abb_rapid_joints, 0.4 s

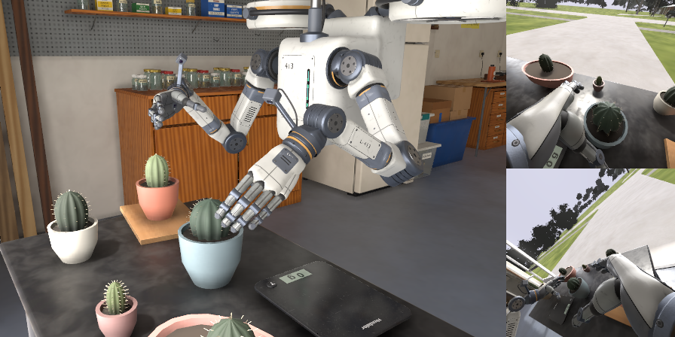R joints 11 20 6 124 -106 69 -130, 424 -63 270, -3 97 -23, 100 2 -1, 96, tips 15 -12 123, 21 106 124, 4 106 125, -13 107 122, -28 104 102. L joints 12 41 9 106 44 -68 53, 516 308 152, 35 -52 -78, -82 -57 1, 96, tips 15 37 106, 21 -130 107, 4 -130 108, -13 -130 105, -30 -124 84. Torso joints 489. Camera 930 913 420, -58 -77 -26, -80 60 1
T_ROB_R: MoveAbsJ [11.1,20.3,6.0,124.1,-105.6,68.6,-129.8], vmax, fine, tool0;
T_ROB_R: g_MoveTo 96.0;
T_ROB_R: Set_thumb [14.9,-12.0,123.1];
T_ROB_R: Set_index [21.1,105.6,124.2];
T_ROB_R: Set_middle [3.9,106.3,125.3];
T_ROB_R: Set_ring [-12.6,106.7,121.6];
T_ROB_R: Set_little [-28.2,104.3,102.2];
T_ROB_L: MoveAbsJ [12.0,40.9,8.5,105.8,44.3,-68.3,53.2], vmax, fine, tool0;
T_ROB_L: g_MoveTo 96.0;
T_ROB_L: Set_thumb [14.9,36.7,105.6];
T_ROB_L: Set_index [20.6,-130.1,106.8];
T_ROB_L: Set_middle [3.9,-130.3,108.4];
T_ROB_L: Set_ring [-12.8,-130.4,104.8];
T_ROB_L: Set_little [-30.4,-124.2,84.5];
Set_torso [488.9];

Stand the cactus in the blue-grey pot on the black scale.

T_ROB_L: MoveAbsJ [12.4,38.0,5.5,103.6,40.8,-65.3,53.2], vmax, fine, tool0;
T_ROB_L: Set_thumb [14.9,36.9,105.9];
T_ROB_L: Set_index [20.7,-129.2,106.9];
T_ROB_L: Set_middle [3.9,-130.6,108.4];
T_ROB_L: Set_ring [-12.8,-129.5,105.6];
T_ROB_L: Set_little [-30.6,-125.3,82.8];
